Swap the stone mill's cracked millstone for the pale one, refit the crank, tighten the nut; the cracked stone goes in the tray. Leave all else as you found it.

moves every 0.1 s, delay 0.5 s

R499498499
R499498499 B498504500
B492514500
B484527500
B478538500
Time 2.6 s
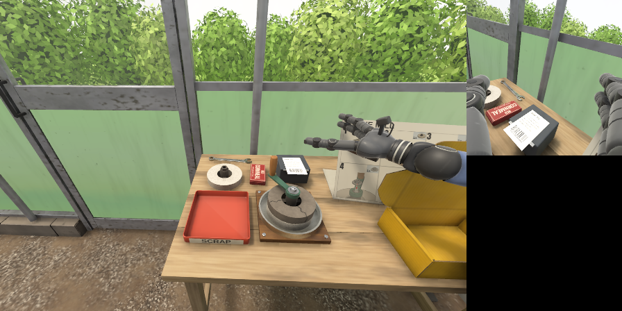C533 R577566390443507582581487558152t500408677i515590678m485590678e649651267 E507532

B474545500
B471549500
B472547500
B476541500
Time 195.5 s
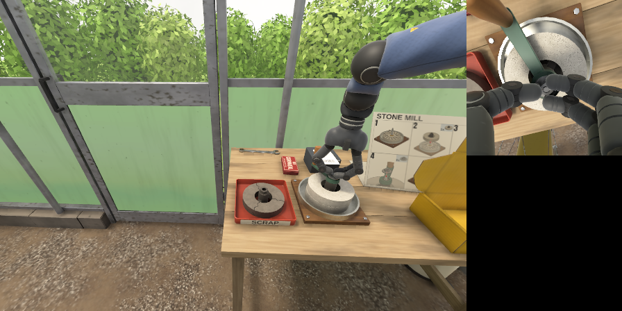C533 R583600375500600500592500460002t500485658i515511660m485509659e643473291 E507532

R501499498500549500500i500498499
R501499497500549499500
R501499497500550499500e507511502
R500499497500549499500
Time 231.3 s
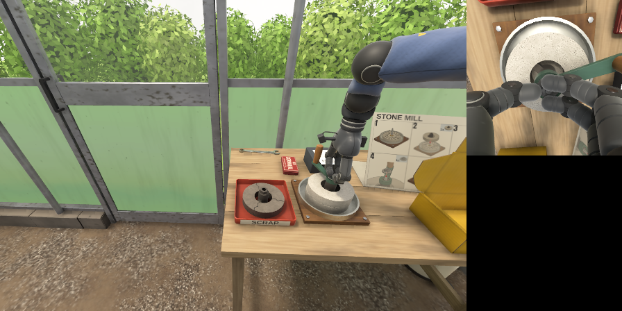C533 R583601373500600500515500599004t500482659i515507657m485509658e655491295 E507532

R500498500500455500500
R500498501500456500500
R499499500500454500500
R499499500500453500500
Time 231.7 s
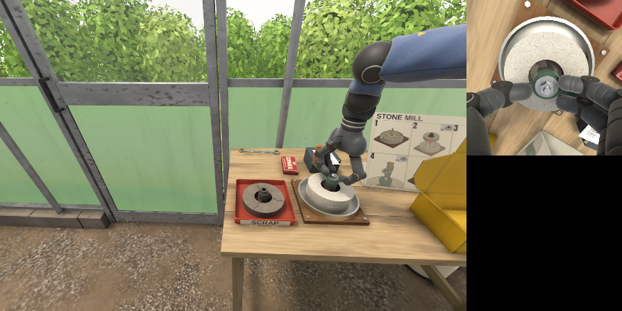C533 R584601374500600500453500588032t500473659i515527660m485527660e653488294 E507532

R499499500500452500500
R499499500500452500500e496495499
R498498500500453500500
R498497500500453500500e495493499
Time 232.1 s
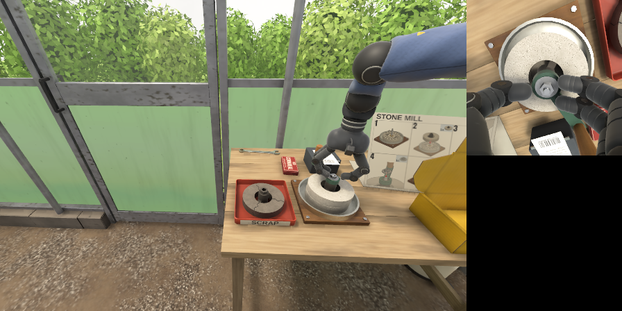C533 R584601374500600500408500538031t500473659i515526660m485526660e652486294 E507532

R499498500500452500500
R498499500500452500500e495493500
R498499499500452500500
R498498499500452500500e494492499
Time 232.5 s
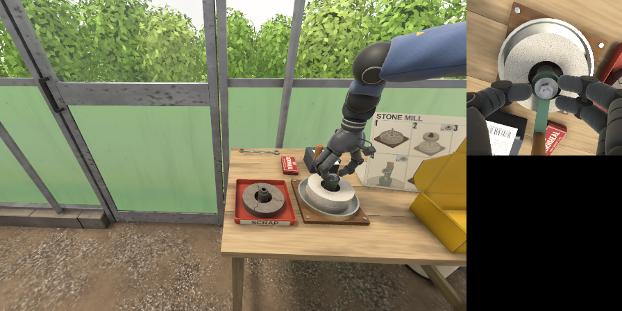C533 R584601375500600500405500468031t500473659i515526660m485526660e651484293 E507532

R498499499500452500500
R498499499500453500500e493492500
R498498499500452500500
R499498499500452500500
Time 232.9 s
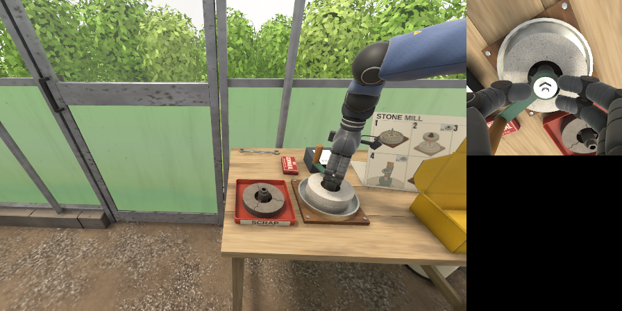C533 R584601375500600500451500413031t500473659i515526660m485526660e648480293 E507532

R499499499500452500500e493492499
R499499499500452500500
R498498498500452500500e492491498
R498499498499453500500
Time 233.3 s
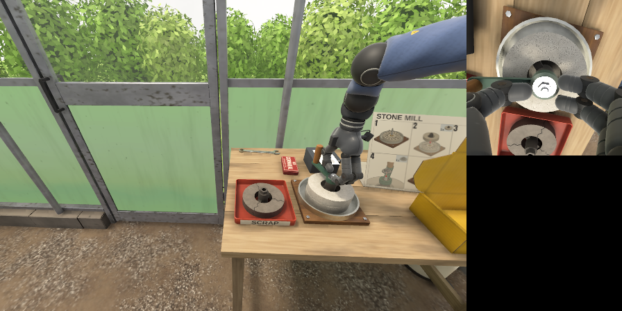C533 R583601375500600500520500402031t500473659i515526660m485526660e645476292 E507532

R498499498500452500500
R499499499500452501500e493492498
R500499498500452501500
R499499498500452500500
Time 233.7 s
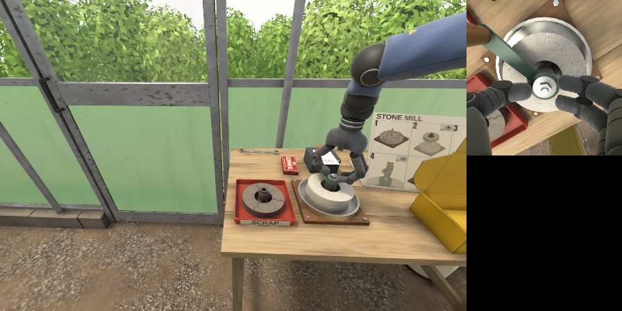C533 R583601375500600500581500441031t500473659i515526660m485526660e642472291 E507532

R499500499500453500500e491492500
R500499499500456500500
R499499499500472500500e499500501
R499499499500490500500
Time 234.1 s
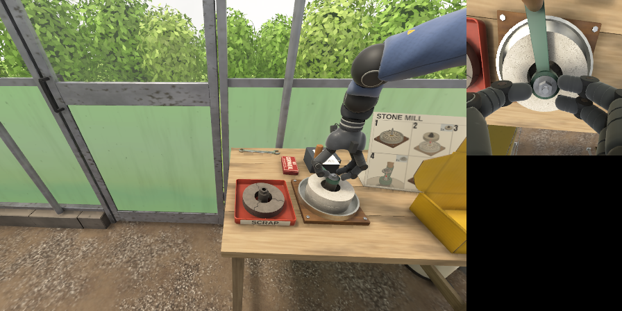C533 R583601375500600500600500509031t500473659i515526660m485526660e638467290 E507532

hold
hold
Rt500504500i500496500m500496500
Rt500505500i500495500m500495500
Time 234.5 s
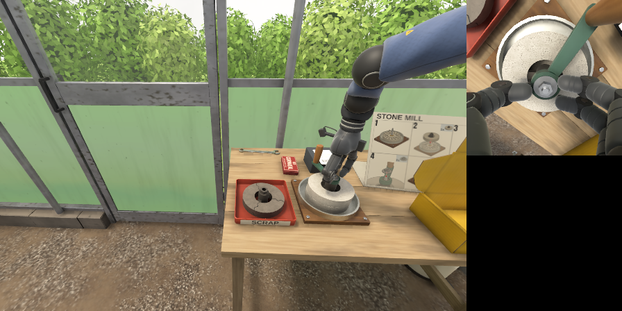C533 R583601374500600500573500569031t500473659i515526660m485526660e634463289 E507532

Ri500495500m500495500
Rt500503500i500495500m500495500
Rt500503500i500495500m500495500
hold
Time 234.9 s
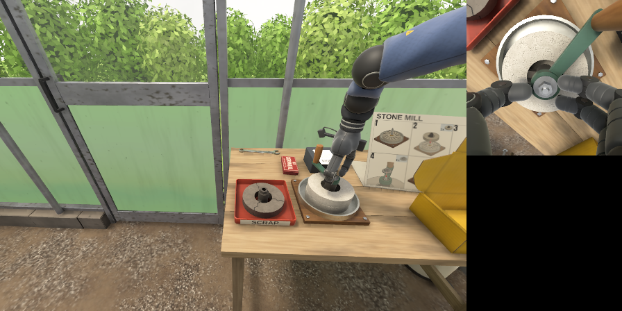C533 R583601374500600500570500571031t500473659i515526660m485526660e635463290 E507532

Rt500503500
Rt500501499i500498499m500498499
R499498499500503500500t500502500i500499500m500499500e506506502
R498499499500519500500t500501499i500498499m500498499e525528507
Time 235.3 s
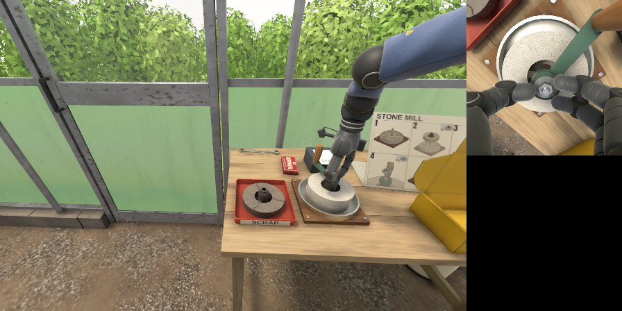C533 R583601374500600500570500571020t500478659i515520660m485520660e635463290 E507532

R498499500500536500500t500501500i500500501m500501500e541551512
R500500500500545499500m500501500e533545511
R500499500500548499500
R497498500500548499500
R497499500500548499500i500501500e506510504
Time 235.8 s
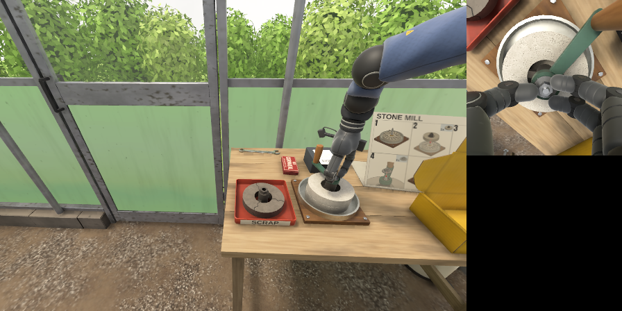C533 R583601374500600500572500570013t500481658i515517660m485517660e635464290 E507532

R499499500501547500500
R500499500501548500500e507510502
R500499500500547500500
R500498500500548499500
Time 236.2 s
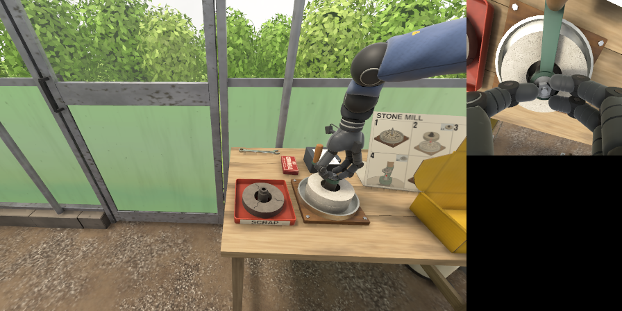C533 R583601374500600500597500524013t500481658i515516660m485517660e647479293 E507532

R500499499500548499500e505509502
R499499499500547500500e503505501
R499498499500547500500e501501500
R500499499500545500500
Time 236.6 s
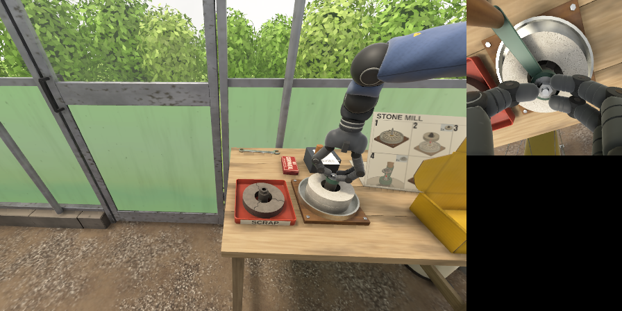C533 R583601375500600500584500446013t500481658i515517660m485517660e650484294 E507532

R500499499500545499500e504507501
R500499499500546499500
R499499499500547500500e505509502
R499499499500548500500
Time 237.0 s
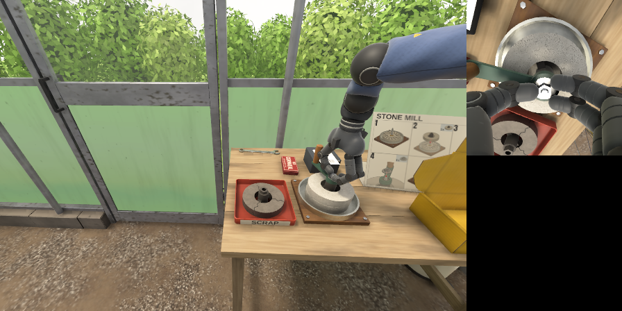C533 R583602375500600500528500404013t500481658i515517660m485517660e652487295 E507532

R499498498501548499500
R500499498501548499500e505509501
R500499498500547500500
R499499499500547500500e503508502
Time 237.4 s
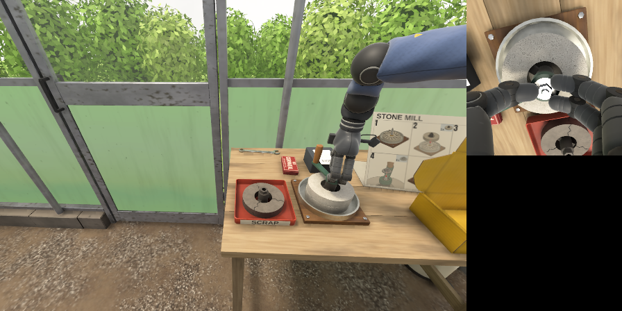C533 R584601375500600500460500408013t500481658i515517660m485517660e653488295 E507532

R498499499500548500500
R498499499500548500500e503508502
R499499498500548500500
R499499498500547499500
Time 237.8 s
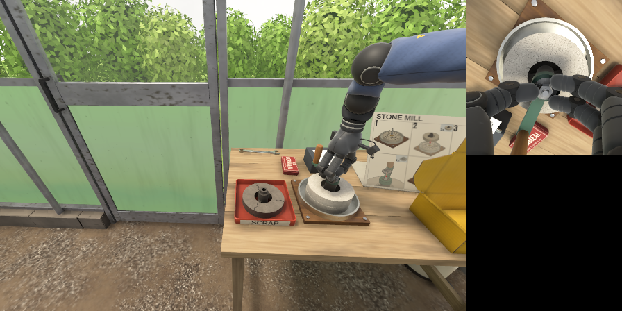C533 R584602375500600500413500450013t500482658i515517660m485517660e655492295 E507532

R498499498500548499500e503507502
R498499499500548500500
R498499499501548500500e503507501
R499499499501547499500
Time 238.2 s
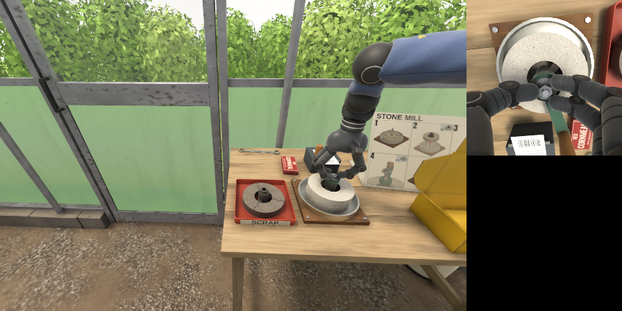C533 R584602375500600500404500529013t500482658i515517660m485517660e656494296 E507532

R498499499500547499500e501503502
R498499499500544500500e497492498
R498499499500534500500
R498499499500516500500e500498499
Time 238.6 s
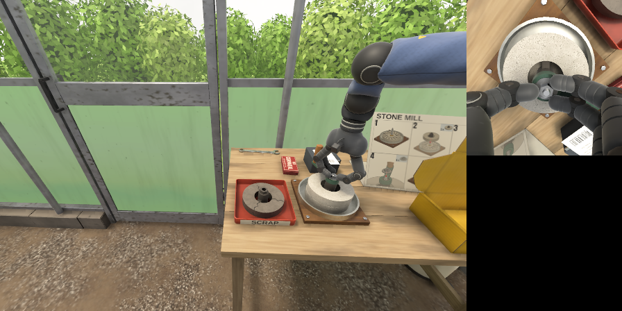C533 R584602374500600500448500585013t500482658i515517660m485517660e657497297 E507532

hold
hold
hold
R499497499500498500500t500496501i500505501m500504501e499497498
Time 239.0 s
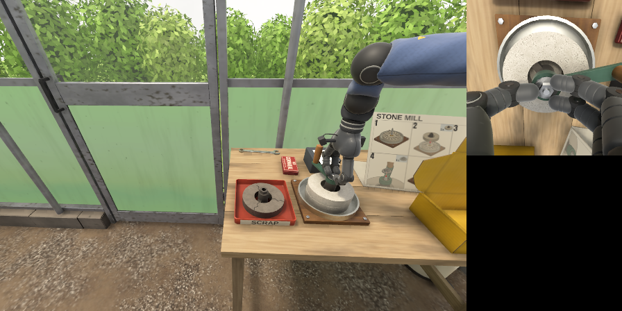C533 R583602374500600500515500599012t500482658i515516660m485517660e657497297 E507532

R499496499500495500500t500489501i500511501m500510501e496491497
R499496499500488500500t500491500m500509500e494486496
R499497499500479500500i500505500m500505500e496489496
R500498499500467500500
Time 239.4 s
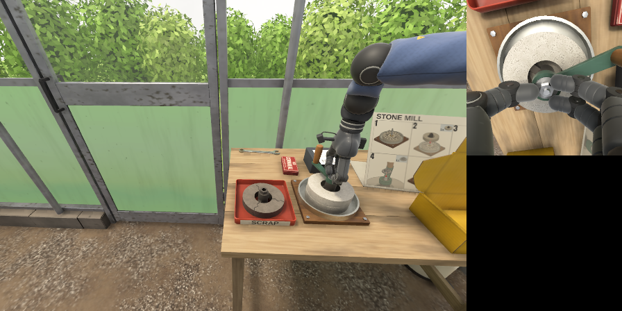C533 R583602374500600500529500596013t500482658i515517660m485517660e656496297 E507532

R500498500500457500500e499496498
R500499500500453500500t500501500
R499498499500452500500e498494498
R500498499500453500500
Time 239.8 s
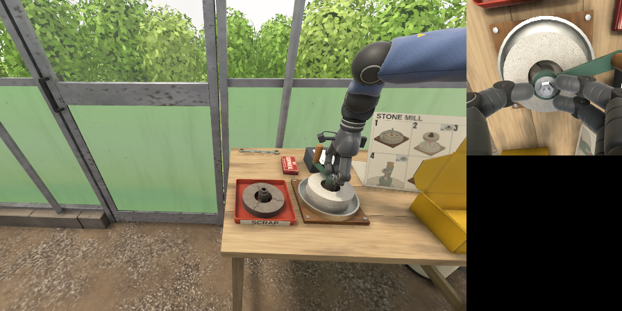C533 R583601374500600500520500598029t500474659i515525661m485524660e654491295 E507532

R500498499500455500500
R499499500500456500500
R499499500500454500500
R499499500500452500500
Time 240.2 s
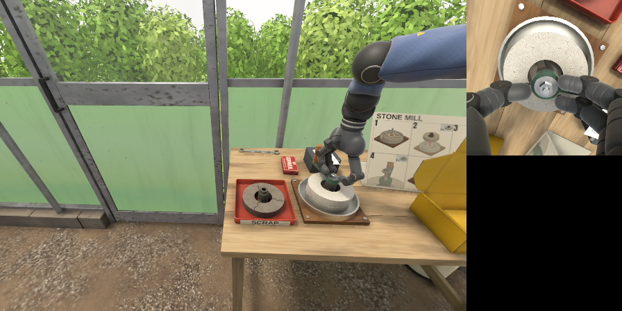C533 R583601374500600500461500592031t500472658i515526661m485526660e653488295 E507532

R499498500500452500500e497495499
R499498500500453500500
R498498500500452500500e495493499
R499499500500452500500
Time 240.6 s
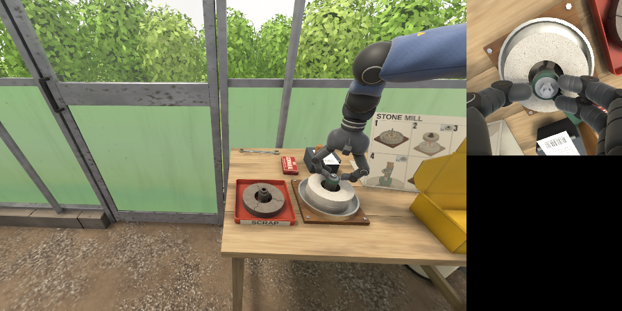C533 R584601374500600500412500547030t500473658i515526661m485526660e652486294 E507532

R499498500500452500500e495493499
R498499500500452500500
R498498499500453500500e494492500
R498498499500453500500
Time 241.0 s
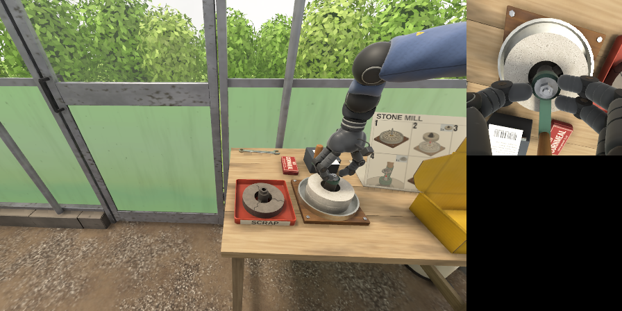C533 R584601375500600500403500476030t500473658i515526661m485526660e651484293 E507532

R498498499500452500500e493492499
R499499499500452500500
R498498499500453500500e493492499
R498498499500452500500
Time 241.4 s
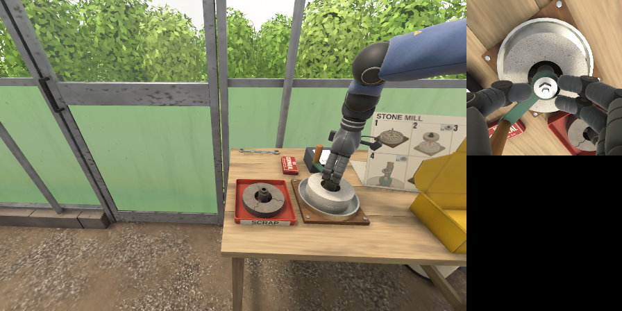C533 R584601375500600500443500418030t500473658i515526661m485526660e648480293 E507532

R498499499500452500500e493492500
R499499498500452500500
R499498498500453500500e493491498
R499499498500452500500
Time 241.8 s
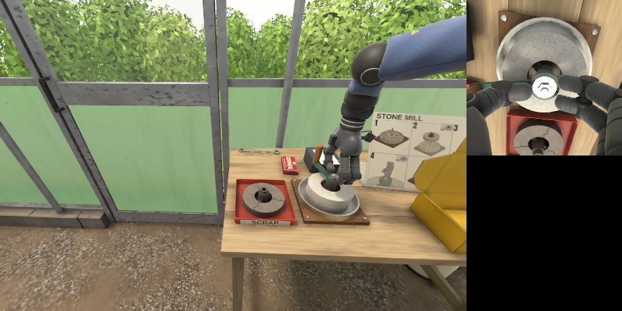C533 R583601375500600500503500400030t500473658i515526661m485526660e645476292 E507532

R498499499500452500500e492492499
R499499499499452500500
R499499498499452500500e491491499
R499500498500453501500
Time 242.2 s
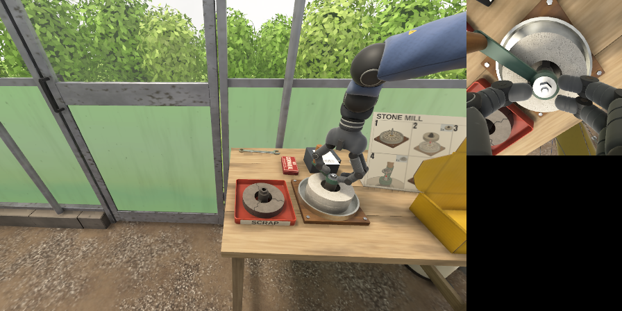C533 R583601375500600500575500433030t500473658i515526661m485526660e642471291 E507532

R499499499500452501500
R500499499500456500500
R499499499500472500500
hold
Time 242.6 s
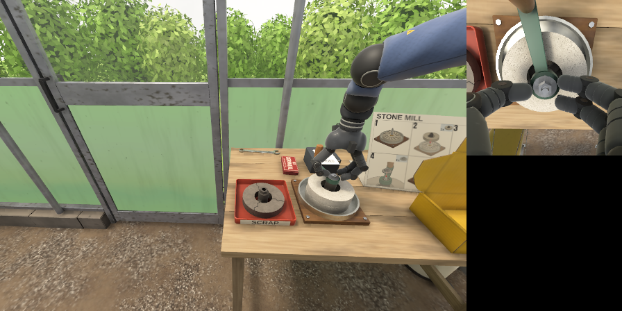C533 R583601375500600500600500500030t500473658i515526661m485526660e638467291 E507532

hold
R499499499500500500500
hold
hold
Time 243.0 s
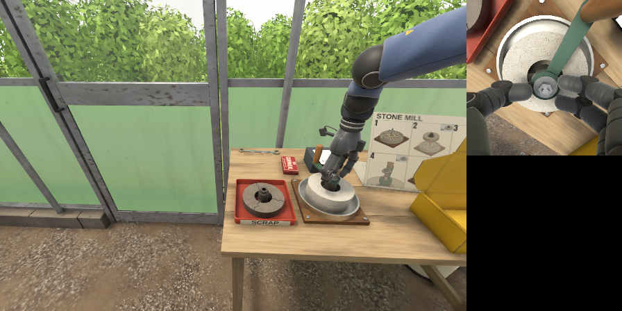C533 R583601374500600500576500565030t500473658i515526661m485526660e634463290 E507532

Rt500504501i500495500m500496500
Rt500505501m500495500
Rt500504500i500494500m500495500
Rt500503500i500499500m500495500
Rt500498499i500498499m500499500
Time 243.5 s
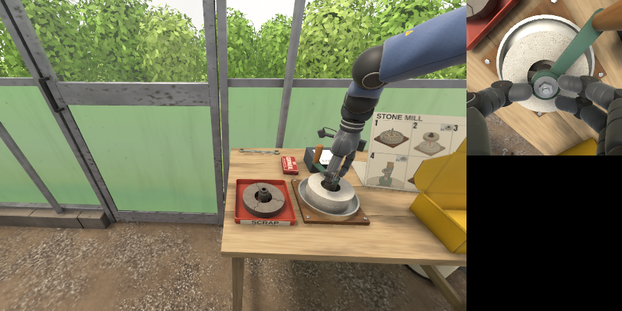C533 R583602374500600500570500571030t500473658i515526661m485526660e634463290 E507532

Rt500501498i500496498m500497498
Rt500505497i500493497m500495497
Rt500507496i500492496m500493496
hold
Rt500504498i500491496m500492497
hold
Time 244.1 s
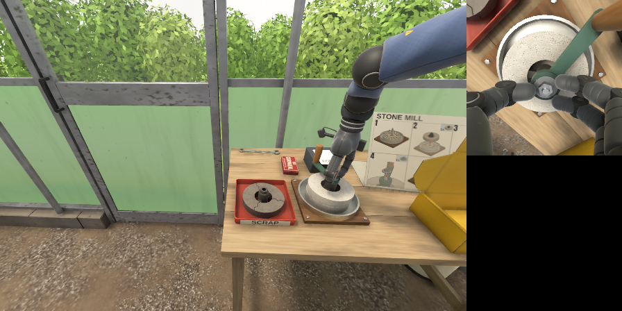C533 R583601374500600500570500571023t500477659i515523661m485521661e634463289 E507532

R499498499
hold
hold
hold
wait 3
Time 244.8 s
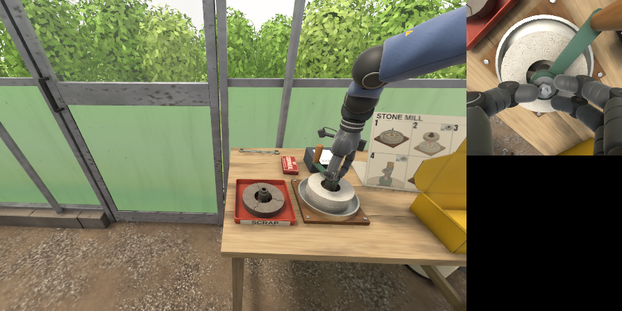C533 R583602375500600500570500571016t500482656i515521661m485520660e634463289 E507532

R498499498500503500500e505507503
R496499498500519500500e526529507
R496500497501537500500e543551511
R497500497501546500500t500503499e535545510
R498500496500548499500i500493497m500489495
R497500496499549499500
R497499494499547500500m500490496
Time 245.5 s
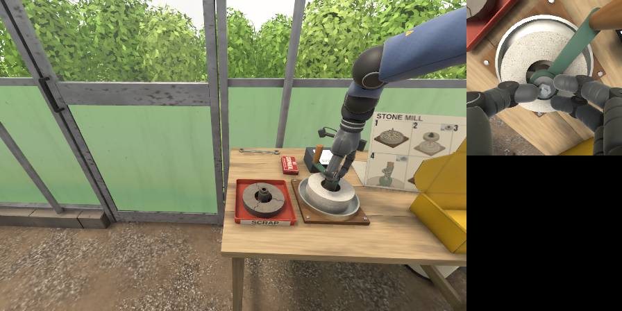C533 R583601375500600500574500568016t500481656i515521661m485520661e635464290 E507532

R498499493500537500500t500502500i500496498m500490496e507510501
R499498499501483500500t500501501i500499500m500491497e498498501
Rt500499501i500502501m500496498
Rt500500501i500501501m500497499
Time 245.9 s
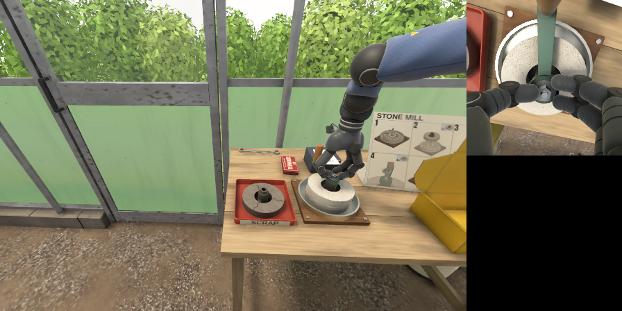C533 R583602375500600500600500508014t500483656i515517660m485522661e647479292 E507532

R500498503i500500501m500496498
hold
Rt500501500i500499500
hold
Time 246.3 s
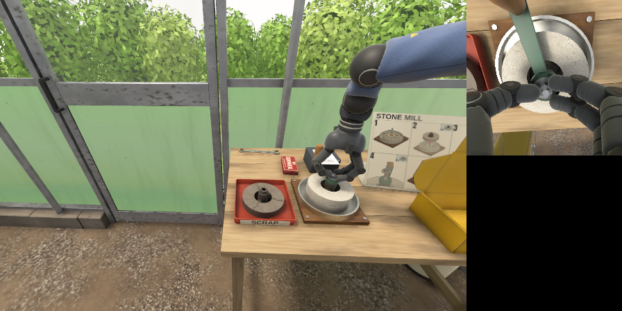C533 R583602375500600500599500489010t500483656i515514658m485518661e648481294 E507532

hold
R499497502t500497501i500504501m500501499e504508503
Rt500493502i500508501m500505499e505509503
Rt500492502i500509501m500506499
R498491502501500499500i500508501m500506499e503505500
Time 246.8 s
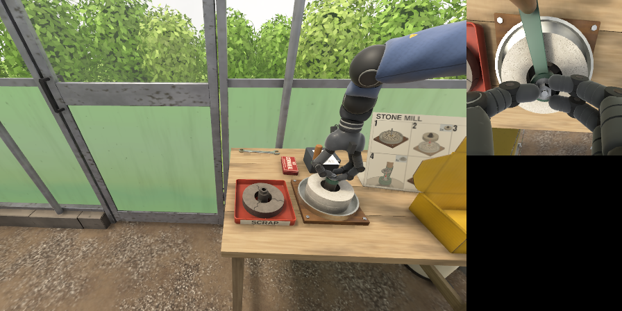C533 R583602375500600500600500496011t500483657i515514659m485517661e648481294 E507532

R498481503502502499500t500495502i500507502m500506499e504504498
R494474507505510500500i500503501m500505498
R487471513511522500500t500500499i500501500m500503495
R481481513513530501500i500499500m500500499
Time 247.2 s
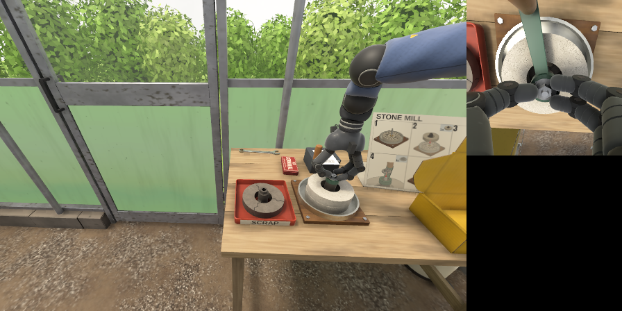C533 R583602375500600500600500496016t500480657i515518659m485519661e649483295 E507532

R479491513514532504500t500501500m500498500e504505499
R479494515515532507500e505506499
R479495514516532508500e504507501
R478494514516532510500e503508503
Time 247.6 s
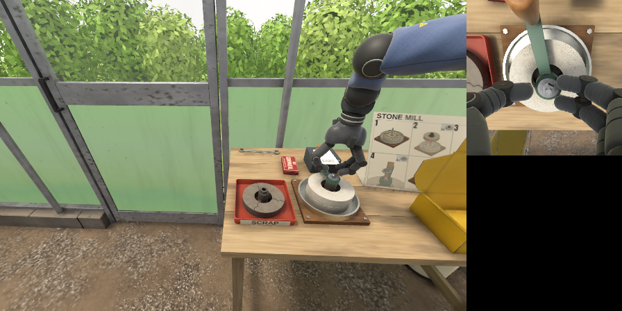C533 R581595378499600506599501484029t500474659i515525660m485525660e651484293 E507532

R478494514516532512500e502508505
R479494514515530514500e501507506
R480495514514530516500
R480495515513530518500
